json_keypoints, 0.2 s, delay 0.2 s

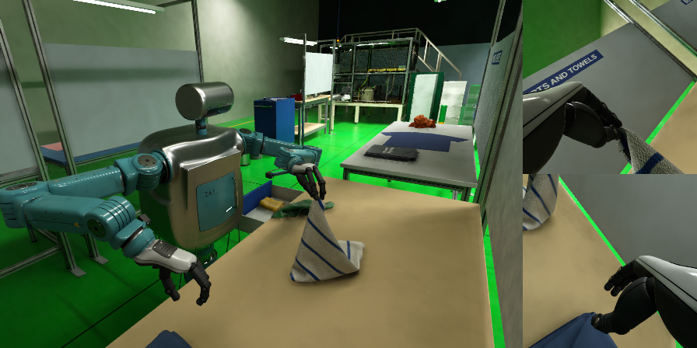R 475 -411 1003, 13 6 -99, 90 42 14, 44, tips 15 17 124, 21 76 125, 4 76 125. L 553 20 1083, 64 -33 -69, -61 32 -72, 0, tips 13 -38 124, 22 -49 125, 4 -48 126. Base. Camera 886 -685 1435, -57 75 -34, 80 60 -3
{"right": {"points": [459.3, -418.2, 1121.7, 446.0, -424.7, 998.4, 503.4, -397.8, 1007.4], "thumb": [15.0, 17.2, 124.0], "index": [21.0, 76.2, 125.5], "middle": [4.3, 76.2, 124.9]}, "left": {"points": [476.1, 59.2, 1165.9, 547.2, 23.2, 1075.6, 559.5, 16.8, 1090.1], "thumb": [12.9, -37.9, 124.3], "index": [21.9, -49.2, 125.3], "middle": [3.5, -47.6, 125.6]}, "base": [0.0, 0.0, 0.000]}

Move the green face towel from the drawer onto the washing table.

{"right": {"points": [459.0, -418.3, 1121.8, 445.7, -424.7, 998.4, 503.2, -397.8, 1007.5], "thumb": [15.2, 17.0, 123.9], "index": [21.0, 76.0, 126.0], "middle": [4.3, 75.5, 125.0]}, "left": {"points": [483.8, 12.0, 1120.0, 546.6, -24.6, 1023.9, 559.5, -32.1, 1037.3], "thumb": [19.9, -76.9, 103.2], "index": [17.5, -24.0, 110.8], "middle": [5.6, -33.8, 117.3]}, "base": [-0.1, 0.0, 0.000]}
